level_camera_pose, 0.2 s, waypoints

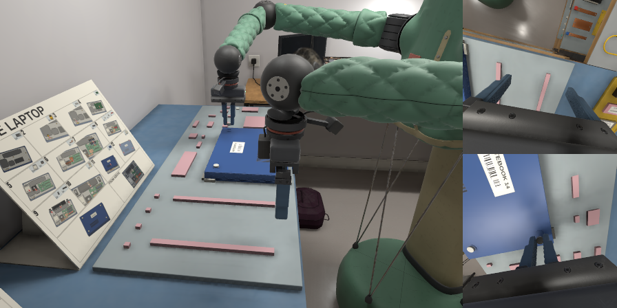R -14 391 1062, 0 100 0, -99 0 12, 14. L 89 335 516, 0 100 0, -13 0 -99, 110. Base. Camera 467, -1 44 90, 100 1 0
R496598515500600500401500512014 L522584379500600500487500401110 B500500500

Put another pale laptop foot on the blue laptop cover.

R497599515500600500401500512000
